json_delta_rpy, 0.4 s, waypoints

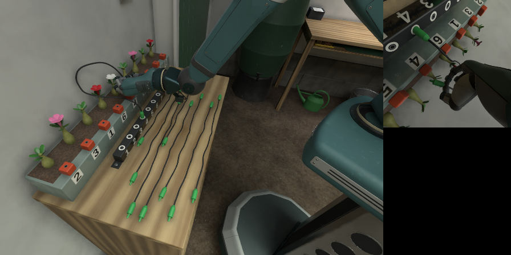R 643 393 995, 99 -1 -14, 0 100 -9, 0, tips 19 39 106, 21 50 108, 7 45 62. Base. Camera 112 580 1335, 50 -47 -72, -64 -77 6

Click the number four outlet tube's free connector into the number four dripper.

{"arm": {"position": {"x": -1.8, "y": -1.0, "z": 1.0}, "rotation": {"roll": 14.1, "pitch": -0.1, "yaw": -1.3}, "thumb": {"thumb_x": -0.6, "thumb_y": 6.3, "thumb_z": -3.4}, "index": {"index_x": -1.0, "index_y": -6.3, "index_z": -4.0}, "middle": {"middle_x": 0.0, "middle_y": -0.7, "middle_z": 0.2}}, "base": {"forward": -0.1, "left": 0.0, "turn_left": 0.0}}
